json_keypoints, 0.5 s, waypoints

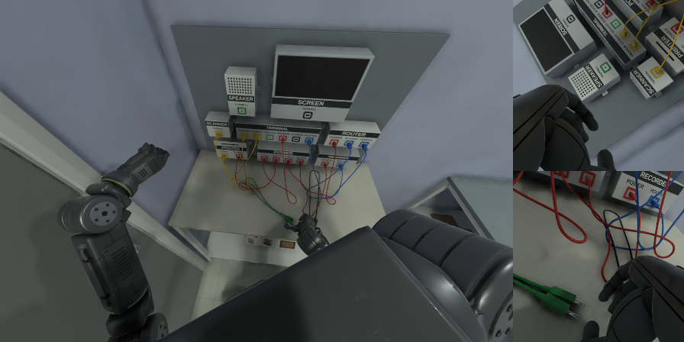R 295 -310 874, 28 14 -95, 48 -88 1, 14, tips 14 21 91, 14 59 92, 6 36 63, -8 34 55, -18 33 50. L 540 98 1265, 98 5 -18, -5 100 0, 14, tips 14 -21 90, 14 -58 91, 5 -37 62, -8 -34 55, -18 -33 50. Base. Head -25 52. Camera 120 -32 1603, 56 -26 -79, -42 -91 0
{"right": {"points": [261.6, -327.4, 988.0, 286.9, -295.0, 873.9, 303.2, -325.3, 874.1], "thumb": [14.3, 20.5, 90.7], "index": [13.9, 58.7, 92.1], "middle": [5.6, 36.4, 62.6], "ring": [-8.2, 33.9, 55.5], "little": [-17.6, 33.0, 49.9]}, "left": {"points": [421.8, 91.6, 1286.1, 538.8, 114.6, 1264.9, 540.6, 80.8, 1265.0], "thumb": [14.1, -20.8, 90.4], "index": [14.1, -58.1, 91.4], "middle": [5.2, -36.6, 62.2], "ring": [-8.1, -34.0, 55.0], "little": [-17.9, -32.9, 49.9]}, "base": [0.0, 0.0, 0.000], "head": [-0.434, 0.908]}

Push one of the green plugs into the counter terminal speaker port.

{"right": {"points": [272.2, -309.9, 972.6, 297.4, -277.3, 858.6, 313.9, -308.0, 858.8], "thumb": [14.2, 20.5, 90.7], "index": [14.0, 58.0, 92.0], "middle": [5.7, 36.4, 62.7], "ring": [-8.2, 34.7, 55.2], "little": [-17.3, 33.1, 50.1]}, "left": {"points": [421.8, 91.6, 1286.4, 538.9, 114.8, 1265.5, 540.7, 80.6, 1265.5], "thumb": [13.7, -21.2, 90.0], "index": [14.1, -57.9, 91.3], "middle": [5.2, -36.6, 62.4], "ring": [-8.1, -34.8, 54.2], "little": [-17.8, -32.9, 50.0]}, "head": [-0.430, 0.908]}
